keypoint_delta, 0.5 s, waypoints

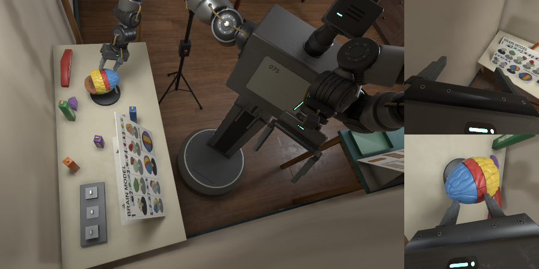R -242 983 728, -40 89 -20, -81 -45 -38, 58. L 302 524 168, -37 71 -61, -60 32 73, 110. Base. Camera 1955, 19 90 39, 98 -21 0

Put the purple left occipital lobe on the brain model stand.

R506479505 L500500500 B500500500
